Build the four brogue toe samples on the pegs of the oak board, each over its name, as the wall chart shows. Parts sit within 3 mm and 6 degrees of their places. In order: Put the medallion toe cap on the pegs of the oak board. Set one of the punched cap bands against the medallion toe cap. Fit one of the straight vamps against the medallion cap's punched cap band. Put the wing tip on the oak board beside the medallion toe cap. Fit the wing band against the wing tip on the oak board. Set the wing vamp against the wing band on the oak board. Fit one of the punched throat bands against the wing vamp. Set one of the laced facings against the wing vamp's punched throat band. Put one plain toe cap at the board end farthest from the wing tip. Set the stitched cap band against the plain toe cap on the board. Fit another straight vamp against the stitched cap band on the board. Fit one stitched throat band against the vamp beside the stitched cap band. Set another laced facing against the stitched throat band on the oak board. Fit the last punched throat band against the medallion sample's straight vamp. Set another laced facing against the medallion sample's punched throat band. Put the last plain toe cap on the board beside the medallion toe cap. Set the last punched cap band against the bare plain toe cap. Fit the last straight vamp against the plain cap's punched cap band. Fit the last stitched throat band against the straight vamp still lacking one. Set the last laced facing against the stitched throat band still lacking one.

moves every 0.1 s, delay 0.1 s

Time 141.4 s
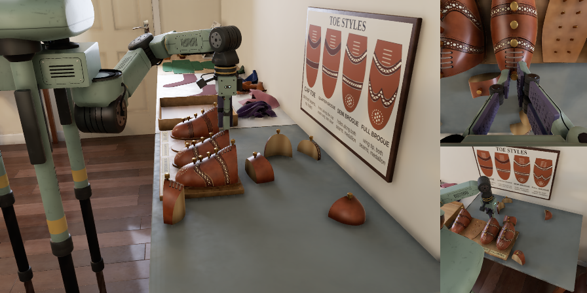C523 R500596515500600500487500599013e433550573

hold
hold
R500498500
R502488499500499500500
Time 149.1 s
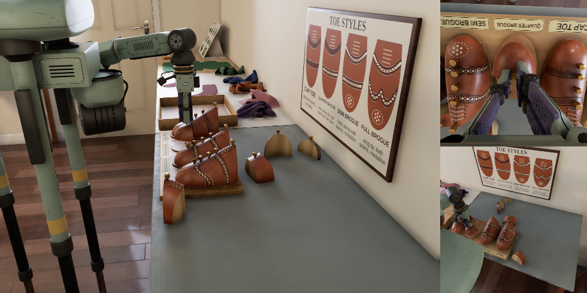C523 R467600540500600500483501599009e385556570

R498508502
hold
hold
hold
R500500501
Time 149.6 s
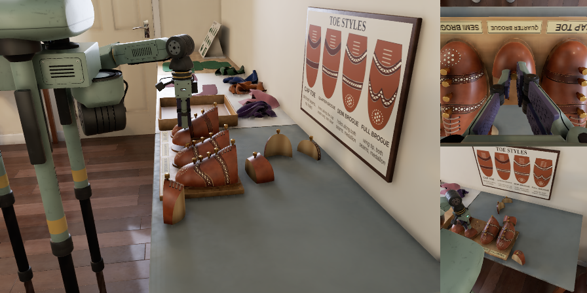C523 R466604541500600500485500599009e383559570

R500502501500498500500
R500504501
R500505500
R500505500
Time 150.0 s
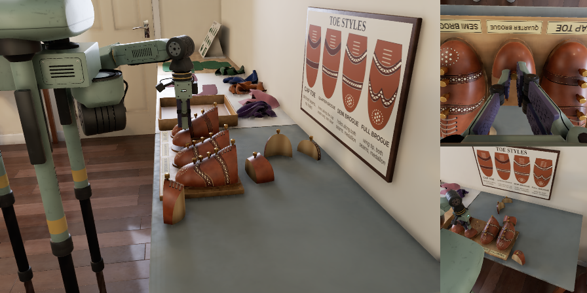C523 R466605541500600500484500599009e382560570

R500506500
R500506500
R500506500
R500504500
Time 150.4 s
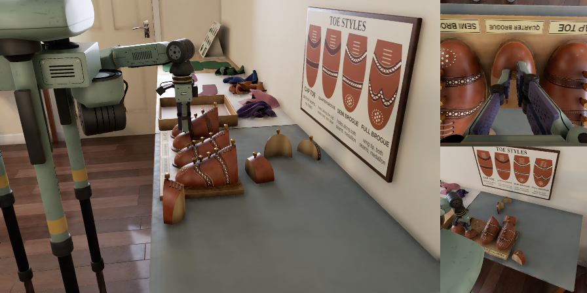C523 R467607541500600500484500599009e382561570

R500502500
hold
hold
R500500500500500500517
hold
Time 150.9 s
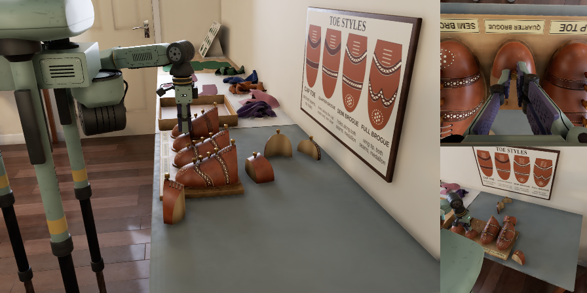C523 R467608541500600500484500599009e382562570

hold
hold
hold
hold
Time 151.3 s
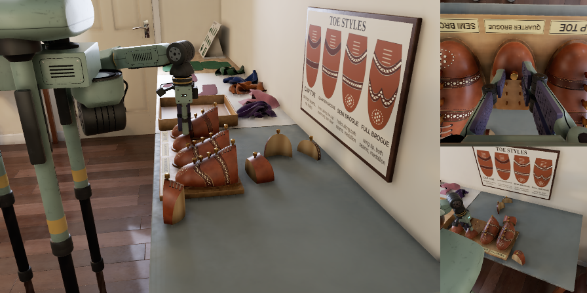C523 R467608541500600500484500599026e382562570

R500499500
R506492499501499500500
R514483499501497499500
R532483497500493498500
R551490496500490497500e548479509
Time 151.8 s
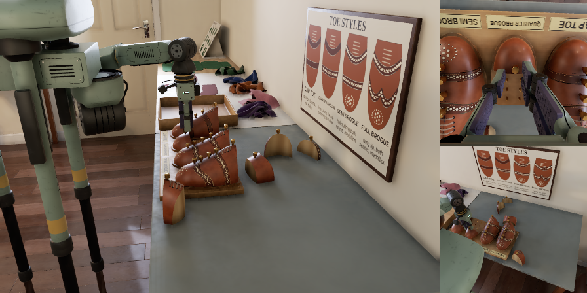C523 R469605541501600501482500598026e385559571

R564496494501488497500e561476508
R566498494501487497500
R566498494501486497500
R567499495501486497500
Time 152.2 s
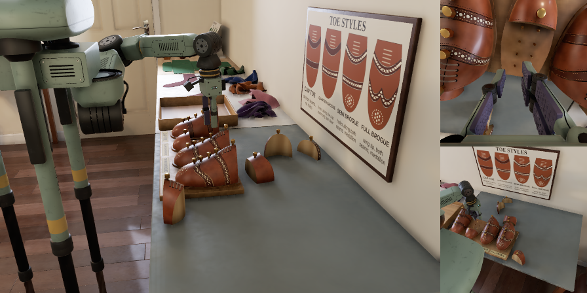C523 R493602539504600501466500594026e408550574

R567500495502486497500
R567499494502486497500e561497489
R566499494501487497500e561509488
R567499495501486498500e562512484
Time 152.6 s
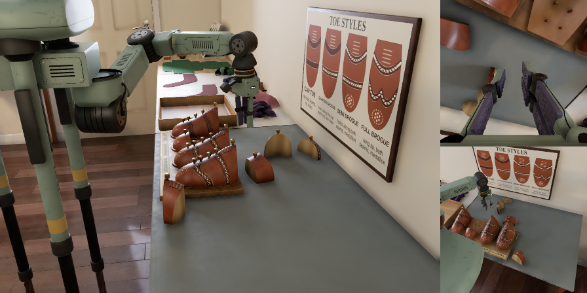C523 R521601536506600504448499585026e435547571

R567500495500486499500e561506477
R567500494500486499500
R563502495501487499500
R560504495501488499500
